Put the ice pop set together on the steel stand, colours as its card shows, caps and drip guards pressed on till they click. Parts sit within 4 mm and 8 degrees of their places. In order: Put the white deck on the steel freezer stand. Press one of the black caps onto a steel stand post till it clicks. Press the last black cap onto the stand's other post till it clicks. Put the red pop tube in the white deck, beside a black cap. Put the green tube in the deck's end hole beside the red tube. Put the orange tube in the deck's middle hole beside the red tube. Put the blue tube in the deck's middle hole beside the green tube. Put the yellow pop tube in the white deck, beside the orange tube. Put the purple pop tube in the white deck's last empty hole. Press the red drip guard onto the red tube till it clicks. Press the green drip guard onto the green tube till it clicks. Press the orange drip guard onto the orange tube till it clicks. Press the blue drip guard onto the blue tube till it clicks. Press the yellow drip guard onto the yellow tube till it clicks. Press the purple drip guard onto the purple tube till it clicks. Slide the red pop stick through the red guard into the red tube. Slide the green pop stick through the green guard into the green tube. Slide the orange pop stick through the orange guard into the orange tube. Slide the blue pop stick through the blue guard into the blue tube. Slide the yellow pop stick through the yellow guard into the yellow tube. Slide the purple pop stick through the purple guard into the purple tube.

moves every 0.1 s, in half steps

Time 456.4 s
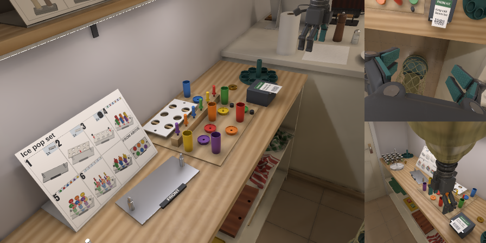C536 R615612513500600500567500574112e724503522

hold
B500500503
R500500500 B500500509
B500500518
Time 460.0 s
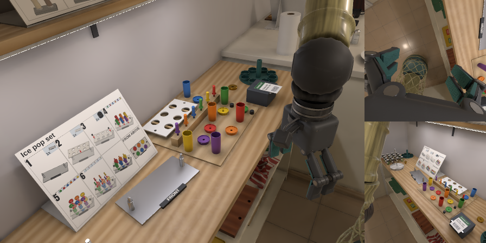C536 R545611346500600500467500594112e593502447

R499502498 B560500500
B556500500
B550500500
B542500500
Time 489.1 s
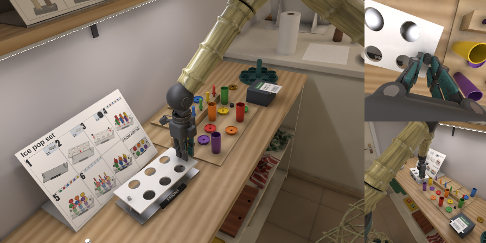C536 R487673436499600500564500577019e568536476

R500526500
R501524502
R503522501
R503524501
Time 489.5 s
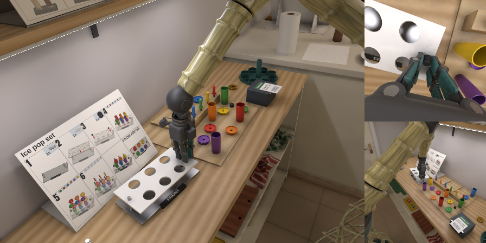C536 R486674436499600501564500577019e567537476

R498502501500500500500
hold
R498502501
hold
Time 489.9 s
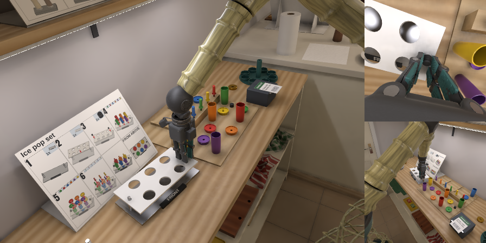C536 R486674436499600500564500576019e567536476

hold
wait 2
R498506501
R498512501
R498516501
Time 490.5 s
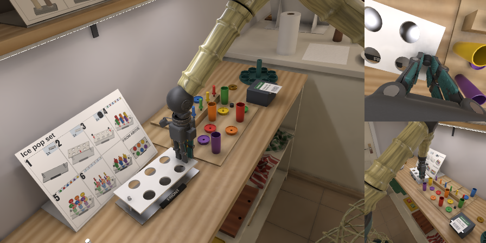C536 R486674436498600501565500576019e567536475

R498520501
R498526501
R498530501
R498532501
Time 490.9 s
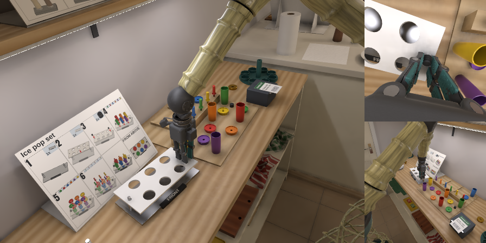C536 R486675436497600501565501576019e567536474

hold
R496504500500500500500
R497504499499500498500
hold
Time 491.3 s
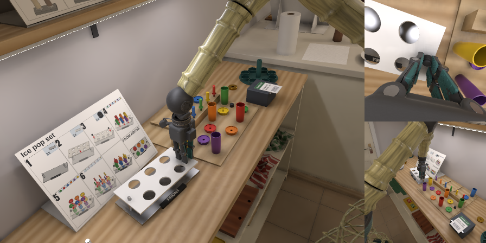C536 R486675436499600501565500576019e567536474

hold
hold
hold
R498484501
R501466497
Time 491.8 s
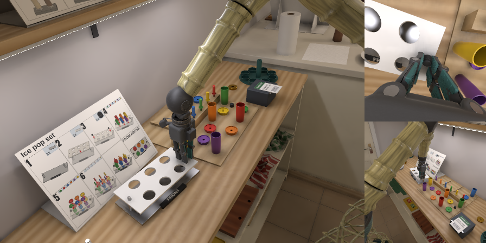C536 R486674436499600501565500576019e567536474

R513454483
R531460466499500498500
R549492444492500491500e507494508
R558524432485498481500
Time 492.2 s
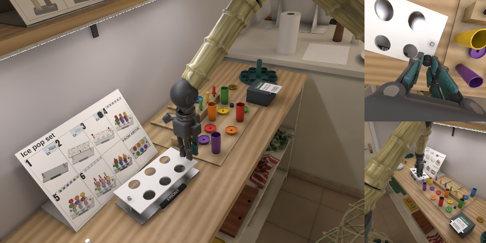C536 R492667429501600499565500576019e571530474

R561546433480500477500
R557550435481500479500
R549546444488500486500
R538544457493500492500
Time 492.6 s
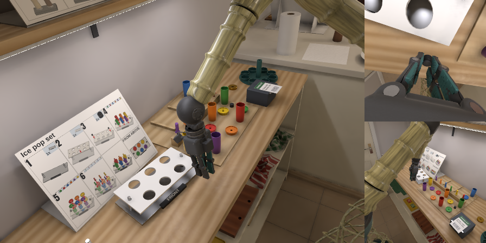C536 R504677415515598487564500577019e566538476

R523536473e484520496
R514532485e488516495
R508524493e493510495
R504516495e494508497
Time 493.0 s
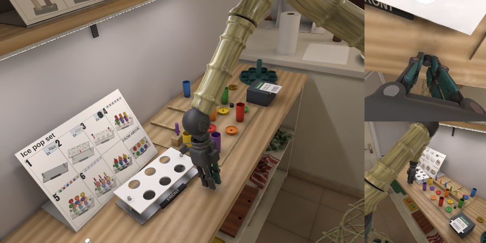C536 R508684411516598486564500576019e563542475

R502512496e494506497
R502510499e496504498
R500506500e499502498
Re500502500
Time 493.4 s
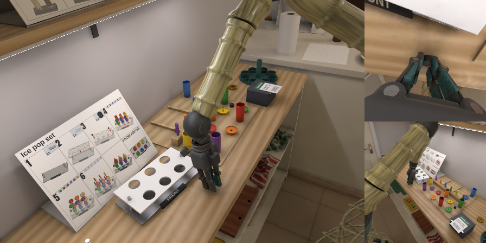C536 R508686411516598486564500576019e562543474

hold
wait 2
R500502500
R500504500
R500506500
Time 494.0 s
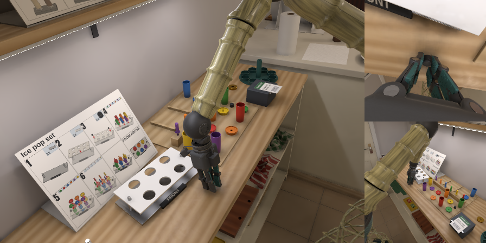C536 R508687411516598486564500577019e562543474

R502506499501500502500
R502504499
R500504500
R500506500
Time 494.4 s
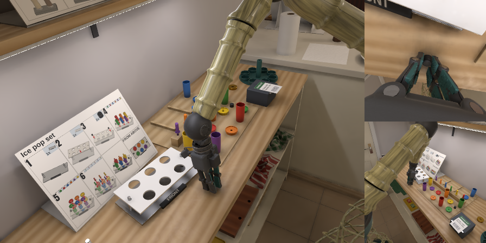C536 R509687411516598486564500577019e562543473

R500500500
hold
hold
hold
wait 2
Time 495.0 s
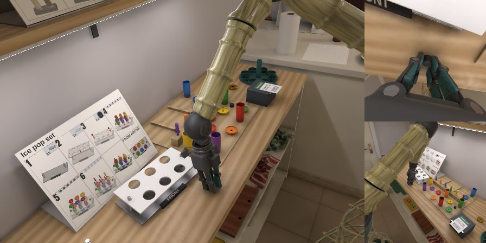C536 R508687411516598486564500577019e562543473

R500500500500500500519
hold
hold
hold
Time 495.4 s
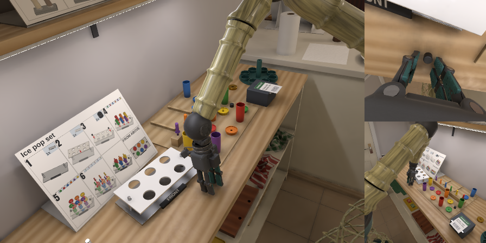C536 R508687411516598486564500577038e562543473

hold
hold
R494498506510502510500
R488494511518502520500
R489494509519500521500
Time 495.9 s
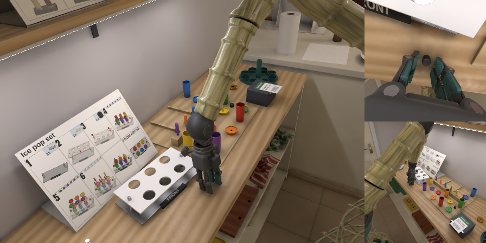C536 R507687412508599493565500576038e563538465

R489500509515500519500
hold
R498500504504500502500
hold
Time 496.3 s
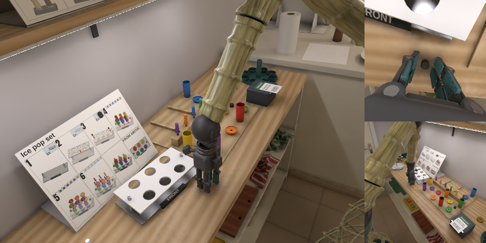C536 R506687414500600500565500576038e565533455

R500498500500500500462
R499500498
hold
hold
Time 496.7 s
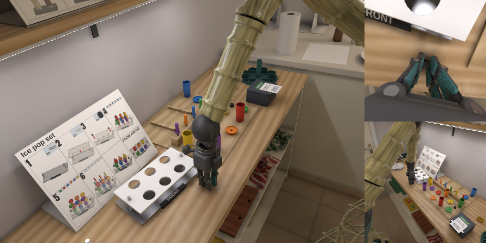C536 R506687414500600500565500576016e565533455

hold
hold
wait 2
R500480500
R500458500
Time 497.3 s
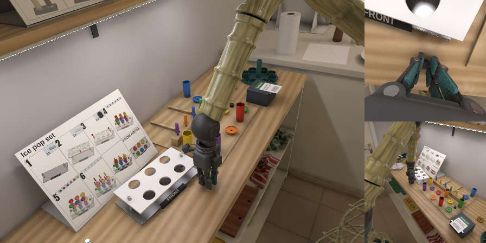C536 R505684414500600500565500576016e565532455

R497438506e528470521
R489430513e531470533
R472428532e528478544
R455434551e523490552
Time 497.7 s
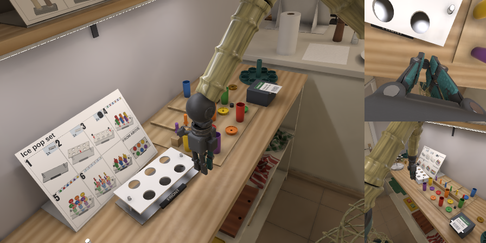C536 R501669419500600500565500576016e572525462

R445458564e508510553
R439482570e493524548
R442498563e488528539
R454502552e488526528
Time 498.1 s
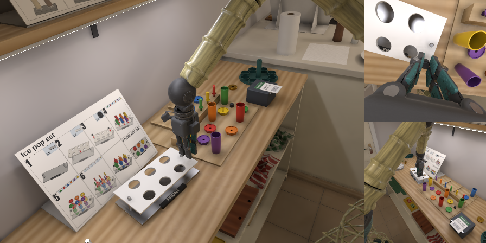C536 R488666433501600500565500576016e572530473

R466504538e491520517
R476504527e493514511
R483504519e493510508
R489506513e494508506
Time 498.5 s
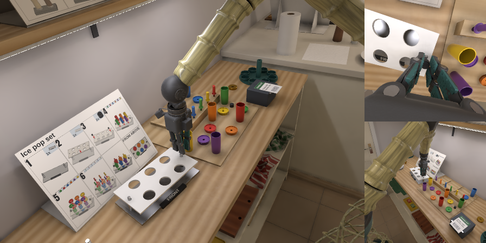C536 R484666438500600500565500576016e570533476

R492508507e495508503
R495506503e496506500
Re499502498
hold
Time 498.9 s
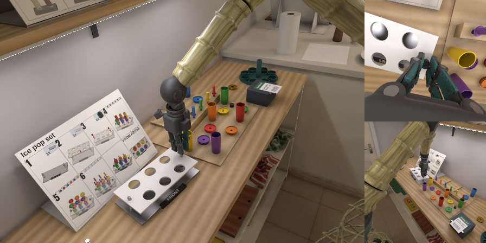C536 R483668439500600500565500576016e569535477

hold
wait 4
R502502499
R501506497
R501510497
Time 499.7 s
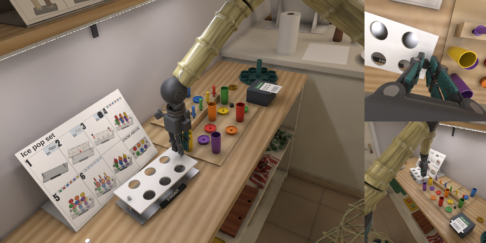C536 R483668439500600500565500576016e569535476

R501512497
R502510499
R500510500
R500510500
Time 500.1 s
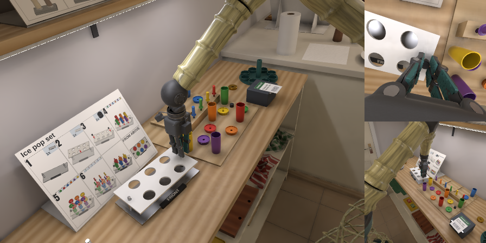C536 R483671439500600500565500576016e568536476

R500512500
R500512500
R500510500
R502510499
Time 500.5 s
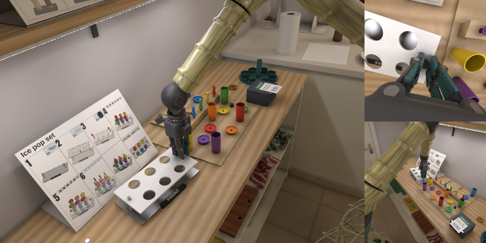C536 R483673439500600500565500576016e567537476

R502512499
R500516500
R500518500
R502524499e493514504
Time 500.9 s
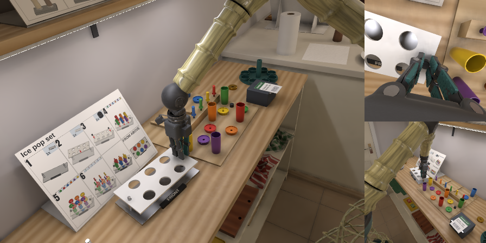C536 R483673439500600500565500576016e567537475

R502528499e490516503
R498502501e501498497
R500502500e500496496
R500502500500500500500e499500498
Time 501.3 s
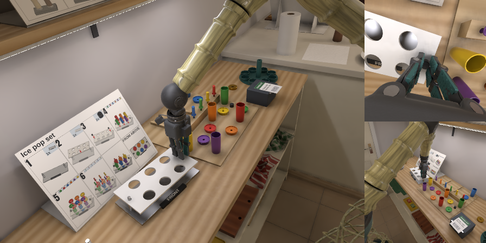C536 R483673439500600500565500576016e567537475

hold
hold
hold
R500500500
hold
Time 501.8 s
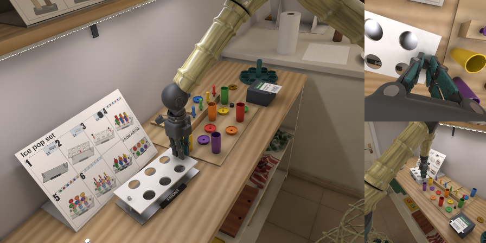C536 R483673439500600500565500576016e567537475

hold
hold
R500500500500500500516
hold
hold
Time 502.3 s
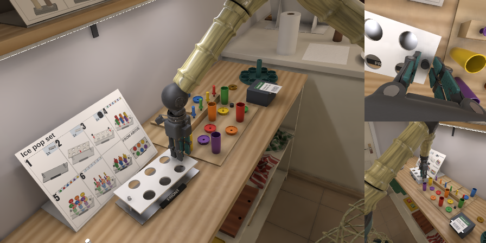C536 R483673439500600500565500576032e567537475

hold
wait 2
R503480501
R506458506
R514442520
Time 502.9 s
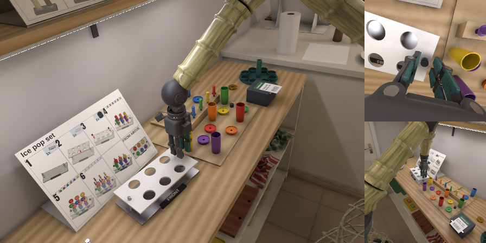C536 R483669439500600500565500576032e569534476

R525438539
R540446565e557462550
R553456585500502500500e565466564
R560470597502504499500e567470568
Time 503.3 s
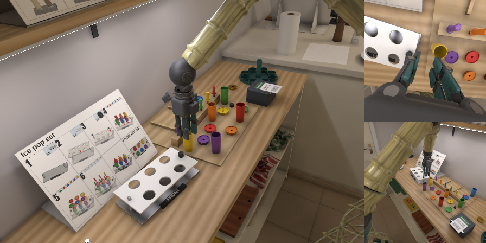C536 R489658450499600500565501576032e581526486

R564480604501506497500
R565492606499506498500
R567498609502506499500e567486565
R567500609502506499500
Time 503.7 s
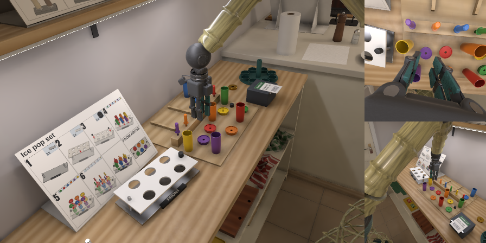C536 R505654476499600500568500573032e596521501

R566500607501508497504
R566500607501508497500e569496560
R567500609502508499500e572500560
R566502610502506499500e571502556
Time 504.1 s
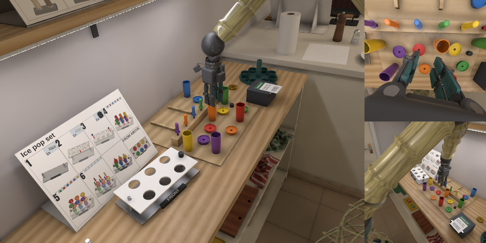C536 R520654500500600500572500569036e612520514

R566502607502506499500e571506551
R564504604502506499500e569508548
R562506600502506499500e565512545
R553512587
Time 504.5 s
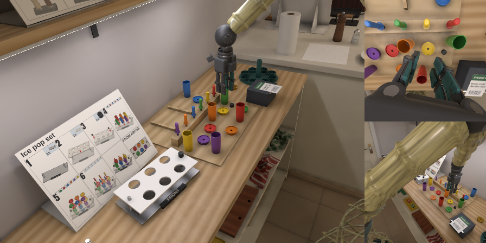C536 R533655522499600500575500566036e628522526

R544516572
R531516554
R523516535
R515516522
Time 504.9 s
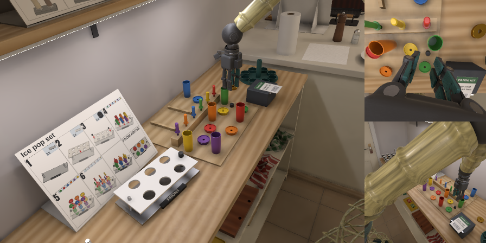C536 R541659535500600500575500566036e635525531

R507514512
R501512506e498510508
R501510502
hold
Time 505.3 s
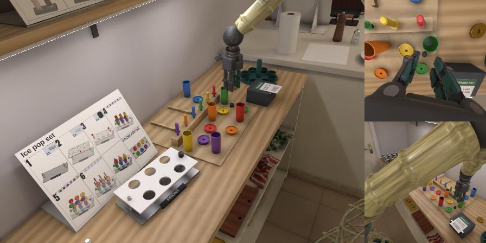C536 R542662537500600501576500566036e635527533

hold
hold
hold
hold
hold
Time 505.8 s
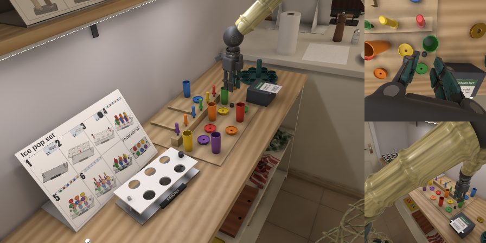C536 R542662537500600501576500565036e635527533

hold
R501516497
R500532496497502499500
R500540496
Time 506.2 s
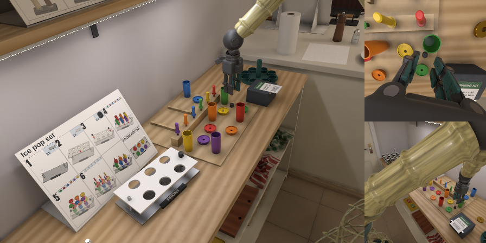C536 R542667536500600500576500565036e633528533

R499538498
R502536499
R501536497e482518508
R501538497e482520508
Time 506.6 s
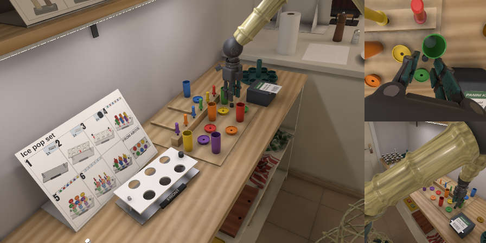C536 R542675536500600499576500565036e628532535

R500538500e480518505
R500538500e479516503
R499536498e480516505
R501530497e481516504
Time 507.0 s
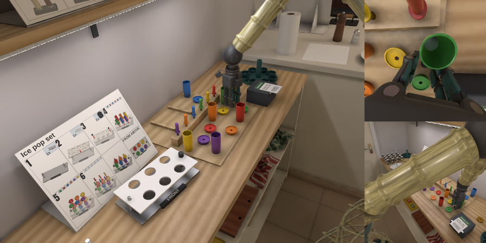C536 R542683536500600499576500565036e623536536

R502524499e488512503
R502514499e494506501
Re497502499
hold
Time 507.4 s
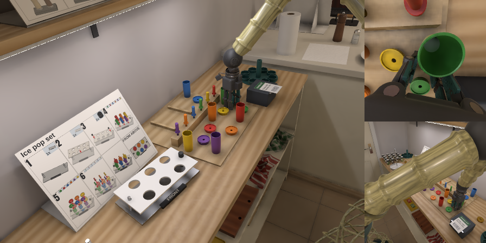C536 R542686536500600499576500565036e621537536

hold
R500498500500500500464
hold
hold
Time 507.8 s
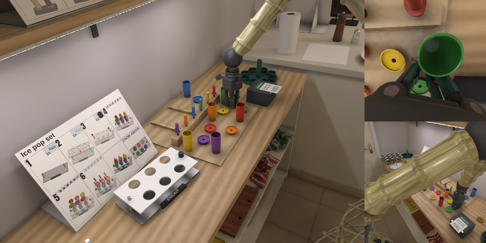C536 R542686536500600499576500565016e622537536

hold
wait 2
R501478497
R501456497
R501434497e535472496
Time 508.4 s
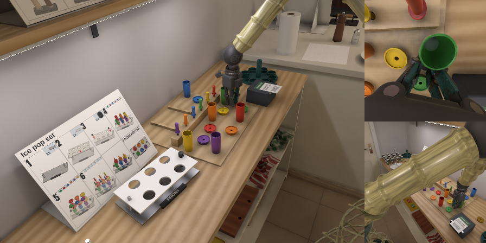C536 R542683536500600499576500565016e624535535

R499422498e543470494
R493410492e543462487
R485404478e534460478
R465424447e497464467
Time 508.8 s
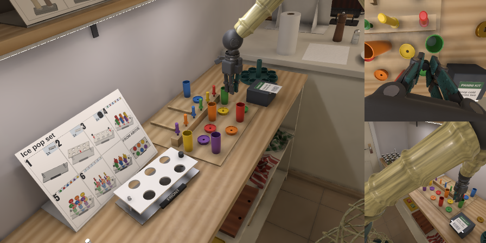C536 R541662534500600499576501565016e633527532

R443456417502498499500e455474457
R428482403502496499500e431484452
R426496399
R431500399498498501500
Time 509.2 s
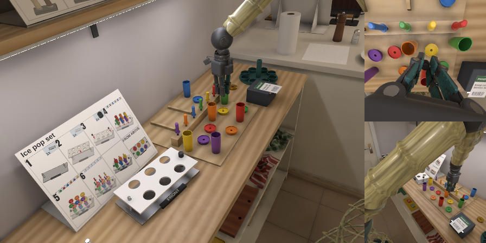C536 R527657515501600501575499566016e620522521

R430498397498496501500e426500452
R429500396498496501500e429504453
R427502397498496501500e428506447
R427500397498496501500e429508444
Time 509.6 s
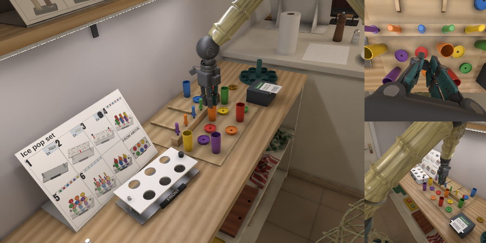C536 R514657495501600500573499568016e603522509

R430498397498496501500e432510442
R430500397499496503500e433512439
R430502397499496503500e435516438
R428500398498496501500e436520437
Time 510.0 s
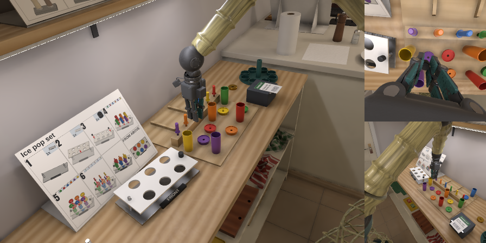C536 R496657470501600500571499570016e588525495

R428498398498496501500e438524436
R428498398498496501500e440526435
R430500397499496503500e442528434
R430500397501496502500e442532432
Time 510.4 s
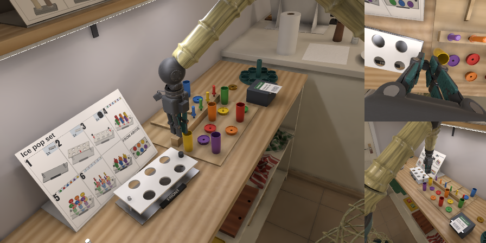C536 R482656450501600500569500572016e574531481

R428500398501496502500e444536431
R428500398498496501500
R429500400498496501500
R429502400499496503500
